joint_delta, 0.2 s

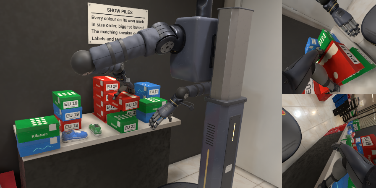R joints 25 34 -88 119 8 -51 -11, 274 10 25, 40 -4 -91, -9 99 -9, 96, tips 15 -25 115, 21 119 116, 4 120 117, -13 120 113, -27 112 96. L joints 40 68 -64 129 61 -45 -38, 416 191 179, 41 10 -91, -5 99 9, 96, tips 17 15 121, 21 -111 120, 4 -109 124, -13 -108 121, -28 -104 103. Torso joints 655. Base. Camera -664 855 508, 78 -57 -23, -58 -81 4

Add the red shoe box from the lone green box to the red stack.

R500500500500500500500499t500500500i500500500m500501500r500500500l499502498 L553515537544559437524498t495487502i500508503m501509501r501507502l500500500 B500500500
